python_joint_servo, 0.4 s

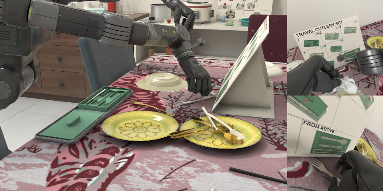R joints 82 -3 -93 49 46 -90 109, 629 -34 767, 0 0 -100, 61 -79 0, 9, tips 17 29 106, 18 64 108, 7 44 74, -10 40 66, -21 39 59. L joints 93 50 -82 91 93 -52 31, 580 153 954, -13 -41 -90, -95 30 0, 0, tips 17 -39 125, 24 -50 126, 6 -45 125, -10 -43 56, -22 -42 51. Torso joints 227. Base. Camera 479 -1302 1197, -3 95 -32, 100 3 -1
right.servo_j([1.434, -0.054, -1.628, 0.848, 0.794, -1.576, 1.899])
right.gripper.move(0.009)
right.move_thumb(0.017, 0.029, 0.106)
right.move_index(0.018, 0.064, 0.108)
right.move_middle(0.007, 0.044, 0.074)
right.move_ring(-0.010, 0.040, 0.066)
right.move_little(-0.021, 0.039, 0.059)
left.servo_j([1.630, 0.864, -1.433, 1.590, 1.630, -0.911, 0.537])
left.gripper.move(0.000)
left.move_thumb(0.017, -0.039, 0.125)
left.move_index(0.024, -0.050, 0.126)
left.move_middle(0.006, -0.045, 0.125)
left.move_ring(-0.010, -0.043, 0.056)
left.move_little(-0.022, -0.042, 0.051)
torso.move(0.227)
base.move(0.000, 0.000, 0.000)

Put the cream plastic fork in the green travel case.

right.servo_j([1.413, -0.072, -1.665, 0.806, 0.806, -1.540, 1.920])
right.move_middle(0.007, 0.044, 0.075)
left.move_thumb(0.016, -0.052, 0.121)
left.move_index(0.022, -0.043, 0.123)
left.move_middle(0.005, -0.042, 0.124)
left.move_little(-0.021, -0.041, 0.051)
